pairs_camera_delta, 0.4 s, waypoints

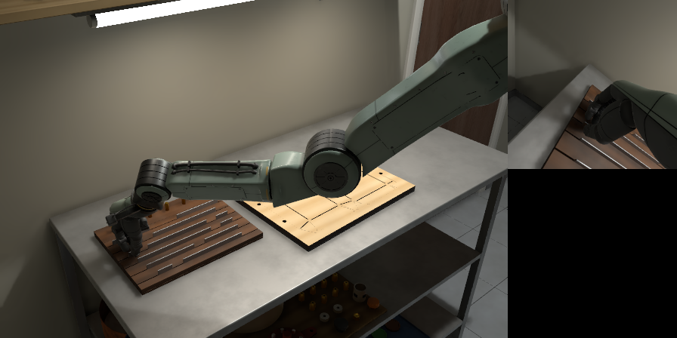R -280 179 1199, 1 86 51, -62 -39 68, 8, tips 20 43 149, 31 71 150, 8 69 150, -13 49 79. Camera 798, -1 -86 -50

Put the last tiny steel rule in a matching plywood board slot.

position x=+0 y=+5 z=+3 rotation rx=+0.0 ry=-0.2 rz=+0.2 grip=-8 thumb thumb_x=+0 thumb_y=+1 thumb_z=+0 index index_x=+0 index_y=-6 index_z=+0 middle middle_x=+0 middle_y=-7 middle_z=+0 ring ring_x=+0 ring_y=+0 ring_z=-1
